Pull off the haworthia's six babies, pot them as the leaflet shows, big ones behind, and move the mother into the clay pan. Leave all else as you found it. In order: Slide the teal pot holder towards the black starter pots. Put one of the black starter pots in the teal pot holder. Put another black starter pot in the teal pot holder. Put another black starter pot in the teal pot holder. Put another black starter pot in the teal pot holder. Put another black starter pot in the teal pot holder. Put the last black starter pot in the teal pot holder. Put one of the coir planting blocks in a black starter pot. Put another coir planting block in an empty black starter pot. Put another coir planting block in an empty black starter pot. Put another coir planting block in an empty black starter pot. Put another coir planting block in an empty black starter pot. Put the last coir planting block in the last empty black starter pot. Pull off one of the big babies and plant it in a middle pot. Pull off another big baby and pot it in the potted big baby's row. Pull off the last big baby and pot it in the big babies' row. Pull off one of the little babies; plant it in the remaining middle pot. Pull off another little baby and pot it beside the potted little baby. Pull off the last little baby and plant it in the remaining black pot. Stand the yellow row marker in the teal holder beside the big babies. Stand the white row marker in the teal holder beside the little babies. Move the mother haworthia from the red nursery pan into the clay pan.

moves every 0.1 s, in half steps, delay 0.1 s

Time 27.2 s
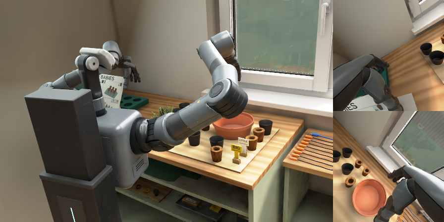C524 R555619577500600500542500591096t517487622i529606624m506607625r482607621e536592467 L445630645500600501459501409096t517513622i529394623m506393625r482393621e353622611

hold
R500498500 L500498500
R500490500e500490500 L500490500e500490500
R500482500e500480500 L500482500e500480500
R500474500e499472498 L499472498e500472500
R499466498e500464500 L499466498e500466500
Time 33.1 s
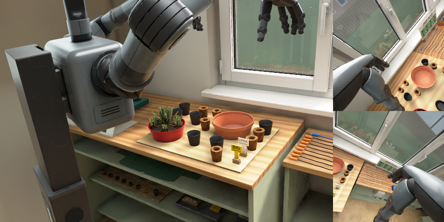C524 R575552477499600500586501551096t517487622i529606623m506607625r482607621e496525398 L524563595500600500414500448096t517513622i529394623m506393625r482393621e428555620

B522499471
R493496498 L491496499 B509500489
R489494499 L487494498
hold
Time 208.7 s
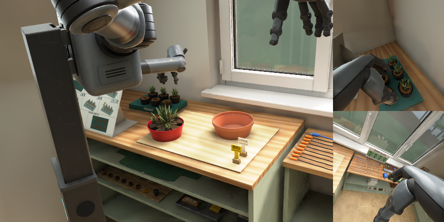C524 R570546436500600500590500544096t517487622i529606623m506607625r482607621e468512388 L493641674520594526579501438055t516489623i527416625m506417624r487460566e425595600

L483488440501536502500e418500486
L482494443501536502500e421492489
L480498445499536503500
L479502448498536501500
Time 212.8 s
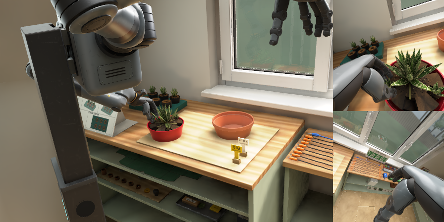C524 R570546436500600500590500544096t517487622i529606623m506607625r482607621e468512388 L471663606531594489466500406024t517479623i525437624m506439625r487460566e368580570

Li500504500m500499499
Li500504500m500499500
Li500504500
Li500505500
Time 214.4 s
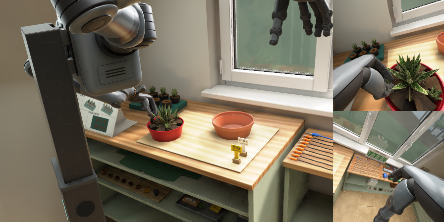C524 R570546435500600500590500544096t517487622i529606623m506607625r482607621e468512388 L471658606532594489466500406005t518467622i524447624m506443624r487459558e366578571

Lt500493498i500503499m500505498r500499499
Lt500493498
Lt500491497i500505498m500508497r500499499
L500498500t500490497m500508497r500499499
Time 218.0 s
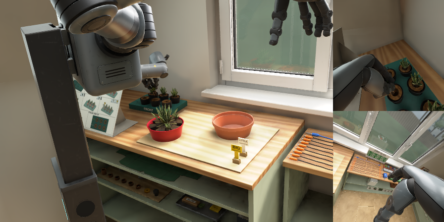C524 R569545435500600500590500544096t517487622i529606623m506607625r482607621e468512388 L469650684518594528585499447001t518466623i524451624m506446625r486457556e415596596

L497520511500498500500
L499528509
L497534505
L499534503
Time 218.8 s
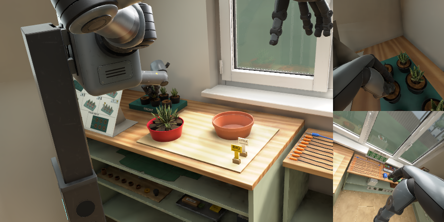C524 R570546436500600500590500544096t517487622i529606623m506607625r482607621e468512388 L469662685518594528585499447001t518466623i524451624m506446625r486457556e420597596

L500502500
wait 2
L500502500t500495499i500501500m500504498
Lt500499500i500501500m500501500
Lt500501500i500499500m500499500
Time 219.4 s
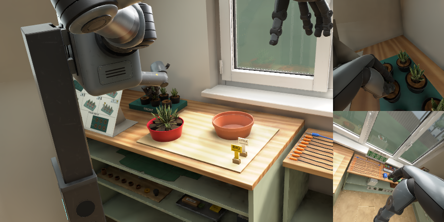C524 R570546436500600500590500544096t517487622i529606623m506607625r482607621e468512388 L469663685518594528585499447002t518467623i524451624m506445625r486457556e420598596

L500500500t500501500i500498500m500498500
Lt500502500i500497500
L500496500t500503500i500496500m500498500
L497478497t500509500i501486501m500489499r500501504e485494505
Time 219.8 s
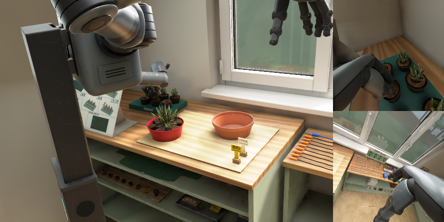C524 R570546436500600500590500544096t517487622i529606623m506607625r482607621e468512388 L469663685518594528585499447007t518469623i524448624m506443625r486457556e420598596

L494460494t499514500i502480501m500484499r500501505e474494504
L492446488t499517500i502481500m500481499r500501505e469496501
L494436487500504500500t499516500i502481500m500484500r500501505
L498444488500514500500t500509500r500501505
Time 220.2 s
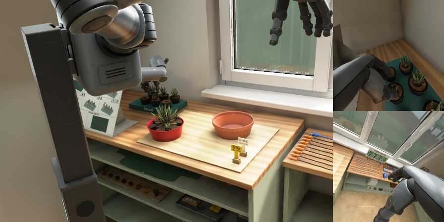C524 R570546436500600500590500544096t517487622i529606623m506607625r482607621e468512388 L468651683519594528584499446046t517487623i526426625m506423624r487459562e413596596

L505458488498522501500t500503500r500501504
L511464488498530501500t500499500
L517466486500536500500t500498500r500500501
L520468485500538500500
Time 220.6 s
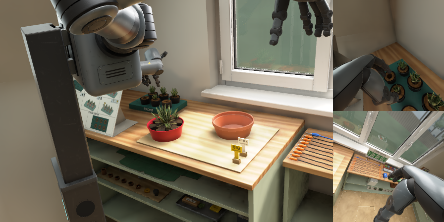C524 R570546436500600500590500544096t517487622i529606623m506607625r482607621e468512388 L470643680524594523571500429054t517489623i527418625m506418624r487460566e405594596

L521470487499538498500e464478505
L521472487499536498500e466476507
L520476485497536499500
L520478485497536499500
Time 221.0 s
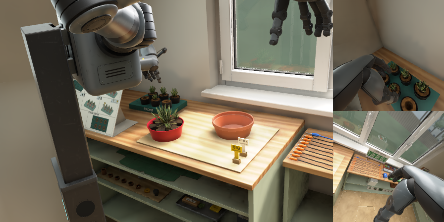C524 R570545436500600500590500544096t517487622i529606623m506607625r482607621e468512388 L474637677529594516551499414054t517488623i527418625m506418624r487460566e399590596

L520480485497538499500
L518482484498538501500
L517484482498536501500
L519486479497536499500e473474509
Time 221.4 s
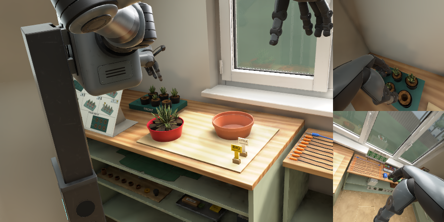C524 R570546436500600500590500544096t517487622i529606623m506607625r482607621e468512388 L479633673532595506525498403054t517488623i527418625m506418624r487460566e393586597

L516490478497538499500e473470509
L516492478497538499500e477472507
L515494476500536500500e480474509
L514496477500536500500
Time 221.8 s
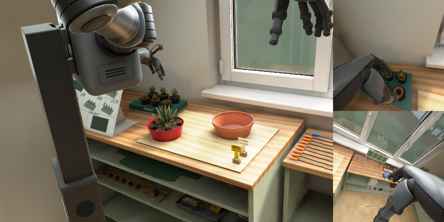C524 R570546436500600500590500544096t517487622i529606623m506607625r482607621e468512388 L483631668532595495497496400054t517488623i527418625m506418624r487460566e388580599

L515496476497538499500
L514498477498538501500
L513500475498536501500
L511502475498536501500
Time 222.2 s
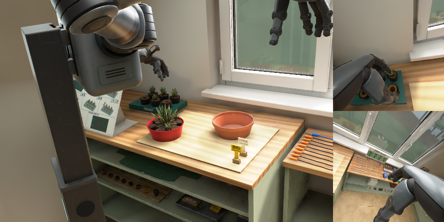C524 R570545436500600500590500544096t517487622i529606623m506607625r482607621e468512388 L486630663529595486468496405054t517488623i527418625m506418624r487460566e385574602

L511502475498536501500
L511500475498536501500
L511502475499538498500e503456524
L511504475499538498500
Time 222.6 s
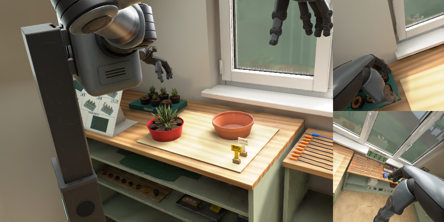C524 R570545436500600500590500544096t517487622i529606623m506607625r482607621e468512388 L488631657523595478443495418054t517488623i527418625m506418624r487460566e384567606

L511504475500536500500
L511504475500536500500
L510504474500536500500
L510504474500536500500
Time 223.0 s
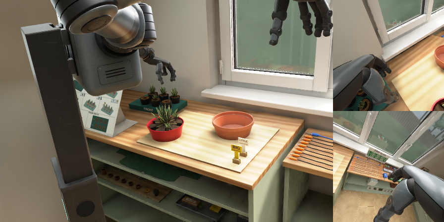C524 R570546436500600500590500544096t517487622i529606623m506607625r482607621e468512388 L491632651516595472422495437054t517488623i527418625m506418624r487460566e386558611

L510504474499538498500
L510504474499538498500
L510506474499538498500
L510506474499538498500
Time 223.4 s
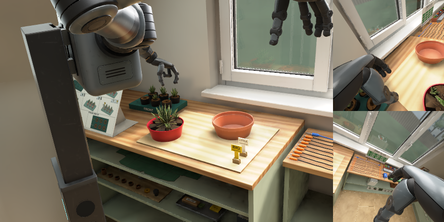C524 R570546436500600500590500544096t517487622i529606623m506607625r482607621e468512388 L493633645509595469408496461054t517488623i527418625m506418624r487460566e390556613

L510506474499538498500
L512506471499536498500
L512506471499536498500
L512506471499538498500
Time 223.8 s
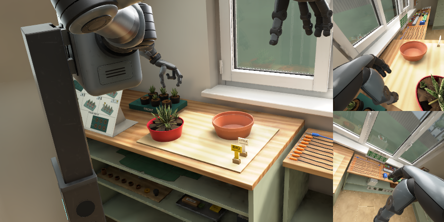C524 R570545436500600500590500544096t517487622i529606623m506607625r482607621e468512388 L495635638500594467400497493054t517488623i527418625m506418624r487460566e396563614

L512506471499538498500
L512506471499536498500
L511506469499536498500
L511506469500536500500
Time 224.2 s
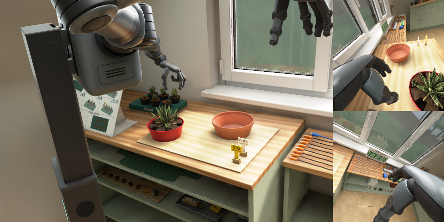C524 R570546436500600500590500544096t517487622i529606623m506607625r482607621e468512388 L497636632493594468402498518054t517488623i527418625m506418624r487460566e401567615

L512506467499536498500
L514508466499538498500
L514508466499538498500
L514508466500536500500
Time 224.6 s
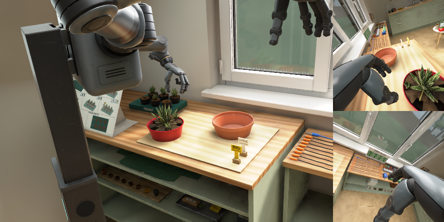C524 R569545436500600500590500544096t517487622i529606623m506607625r482607621e468512388 L500638625485594471411500545054t517488623i527418625m506418624r487460566e408571616

L515512462500536500500
L513518462500536500500
L510522465500534500500
L505522475500526500500
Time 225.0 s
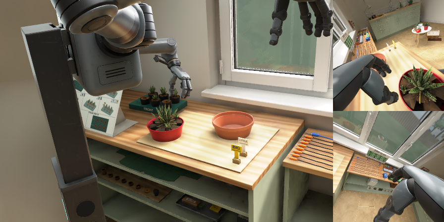C524 R570546436500600500590500544096t517487622i529606623m506607625r482607621e468512388 L502641617477594476427500568054t517488623i527418625m506418624r487460566e417574616

L500520485500518500500
L498510492
hold
L500500500500500500500
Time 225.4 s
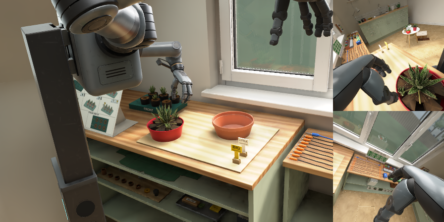C524 R570546436500600500590500544096t517487622i529606623m506607625r482607621e468512388 L503645614475594479435500576054t517488623i527418625m506418624r487460566e421577615

hold
hold
L496512501t500497500i500503500m500502500
L491524499500496500500t500495500i500505500m500505500
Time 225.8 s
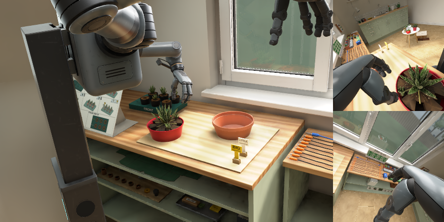C524 R570546436500600500590500544096t517487622i529606623m506607625r482607621e468512388 L503645614475594479435500576054t517488623i527418625m506418624r487460566e422577615

L489534497500494500500t500495500e492504496
L487538498500494500500t500496500i500505500m500505500
L486542496500494500500t500496500i500505500m500505500
L489542491t500496500i499505500
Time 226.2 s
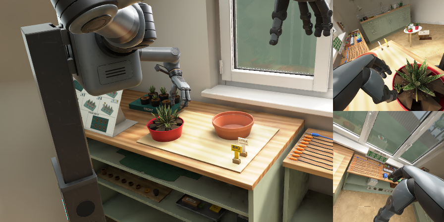C524 R569545436500600500590500544096t517487622i529606623m506607625r482607621e468512388 L500653613475594477432500573042t517483623i526424625m506424624r487460566e421578614

L489540491499498498500t500496500i499505500m500504500
L489538491t500496500i499506500m500504500
L491530492t500496500i499506500m500504500
L496522495t500496500i499506500m500504500
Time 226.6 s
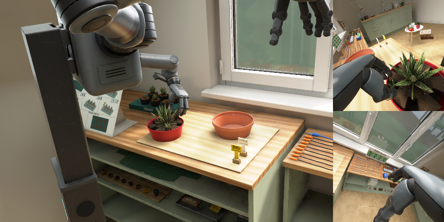C524 R570546436500600500590500544096t517487622i529606623m506607625r482607621e468512388 L498661611476594476431501572032t517479624i525431625m506429624r487460566e420582612

L497510497t500496500i499506500m500504500
L499502498t500496500i499506500m500504500
Lt500496500i499506500m500504500
Lt500496500i499506500m500499500
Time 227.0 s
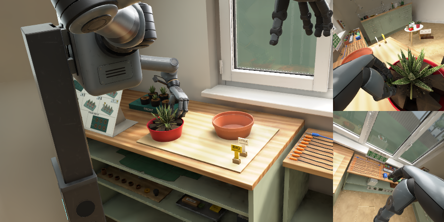C524 R570546436500600500590500544096t517487622i529606623m506607625r482607621e468512388 L497663611477594477431501572022t517474624i525439625m506433625r487460566e420583611

Lt500499500i500503500m500501500
Lt500494498i500504498m500503499
Lt501488497i500506497m500507498r500500497
Lt501484495i499508496m500508497
Lt501485496r500500497
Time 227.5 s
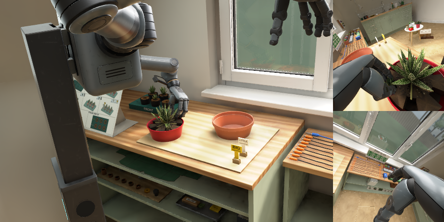C524 R570546436500600500590500544096t517487622i529606623m506607625r482607621e468512388 L497664611476594477431501572018t518472623i525441625m506434624r487460565e420583611

Li499509497r500500497
Lm500507498r500500497
Lr500500497
L501496502t499486496r500500497
L501494502m500508497
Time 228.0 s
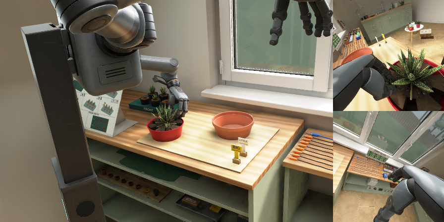C524 R570546436500600500590500544096t517487622i529606623m506607625r482607621e468512388 L497664611477594477431501572014t518470623i524443624m506435624r487459561e420583611

L500492500r500499498
L500488500t500492498i500504499m500506498r500499498
L498486501t501492498
L497484499r500499499
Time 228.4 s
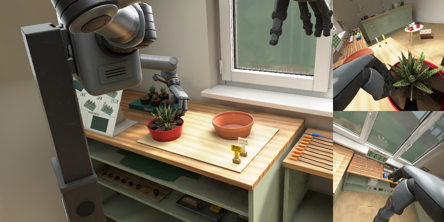C524 R570546436500600500590500544096t517487622i529606623m506607625r482607621e468512388 L497662611477594477431501572014t516470623i524443624m506435624r487459558e419582611

L499486498t501491498
L500490500
L500494500
hold
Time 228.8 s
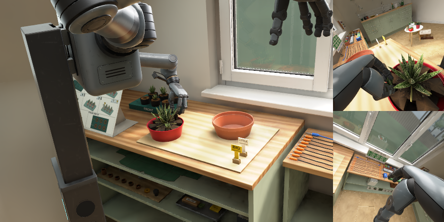C524 R569546435500600500590500544096t517487622i529606623m506607625r482607621e468512388 L497659611477594477431501572015t517471623i524443624m506435624r487458557e418581612

hold
hold
L503480501
L506460505
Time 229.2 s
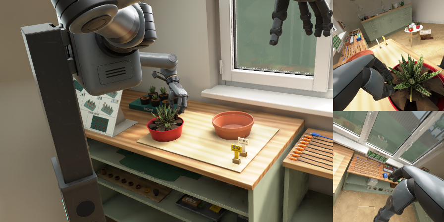C524 R570546436500600500590500544096t517487622i529606623m506607625r482607621e468512388 L497658611476594477431501572015t517471623i524443624m506435624r487458557e418581612

L509446510
L514442512
L517448520500494500500
L514462525499488503500
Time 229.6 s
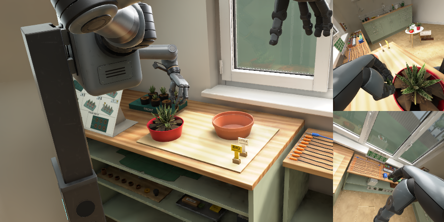C524 R569545435500600500590500544096t517487622i529606623m506607625r482607621e468512388 L500646613477595477430501572015t517471623i524443624m506435624r487458557e417577614

L513472534499478503500
L511478543500468500500
L510482545500464500500
L507486542500464500500e480486504
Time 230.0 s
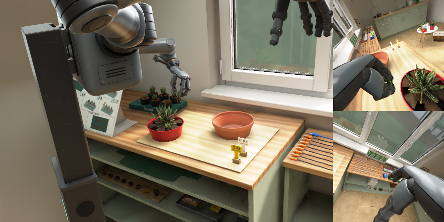C524 R570546436500600500590500544096t517487622i529606623m506607625r482607621e468512388 L503640621481594472418500557015t517471623i524443624m506435624r487458557e416574616

L507488542499464498500e480486504
L505490541499464498500
L500492540498462501500
L496494539498462501500
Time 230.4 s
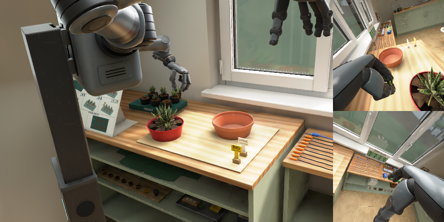C524 R570546436500600500590500544096t517487622i529606623m506607625r482607621e468512388 L504637631491594467404501529015t517471623i524443624m506435624r487458557e411571616

L489496539500464500500
L486496534499464498500
L483498531499464498500
L481498531499464498500
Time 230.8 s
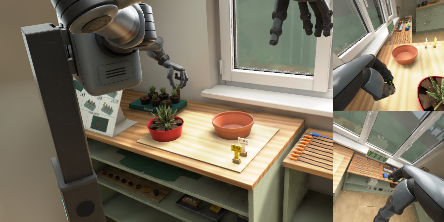C524 R570545436500600500590500544096t517487622i529606623m506607625r482607621e468512388 L502637639501594465400502501015t517471623i524443624m506435624r487458557e403569615

L480498529499462498500
L479500528500462500500
L477500526500464500500
L476500524499464498500
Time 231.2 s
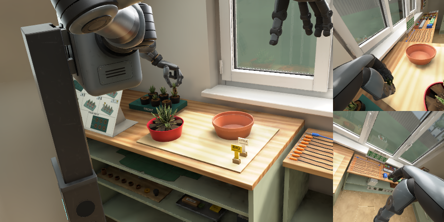C524 R570546436500600500590500544096t517487622i529606623m506607625r482607621e468512388 L498636645511594466403502476015t517471623i524443624m506435624r487458557e397566614

L476500524499464498500t502491498i500503500
L476502522500464500500t502490497i500503499m500507497
L475502521500462500500t502491498
L475502521499462498500t501489497i500504498
